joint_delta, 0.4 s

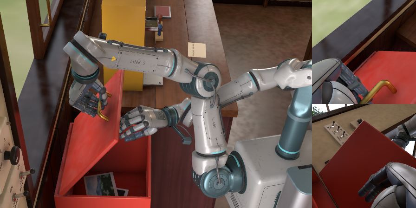R joints 131 -16 73 91 -81 37 -5, 237 429 143, -3 88 -48, -37 44 82, 31, tips 15 25 122, 21 71 123, 4 71 123, -12 71 120, -28 73 108. L joints 155 0 -107 75 105 -150 36, 211 503 299, 0 -57 -82, -47 -72 50, 0, tips 17 -37 119, 21 -52 120, 5 -43 121, -12 -48 120, -27 -50 106. Torso joints 596. Camera -698 621 1038, 75 -22 -63, -25 -97 5

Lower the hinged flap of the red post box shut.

R435574471513348637510518t500491500i500509500m500510500r500509500l500509499 L505497502497500496504500t500468481i496529484m501513491r500499500l500499500
